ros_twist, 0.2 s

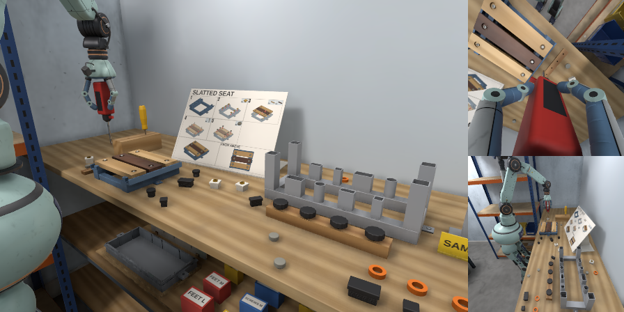R 376 233 230, -2 2 -100, -14 99 2, 43, tips 0 -29 145, 26 14 146, -26 15 146. Base. Camera -114 -726 354, 74 60 -30, 62 -78 -2

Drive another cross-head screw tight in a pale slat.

twist: {linear: {x: -0.153, y: -0.131, z: -0.020}, angular: {x: 0.03, y: 0.01, z: -0.23}}
gripper: {position: 0.028}
thumb: {thumb_x: 0.000, thumb_y: 0.000, thumb_z: 0.000}
index: {index_x: 0.000, index_y: 0.000, index_z: 0.000}
middle: {middle_x: 0.000, middle_y: 0.000, middle_z: 0.000}
cmd_vel: {linear: {x: 0.000, y: 0.000}, angular: {z: 0.00}}
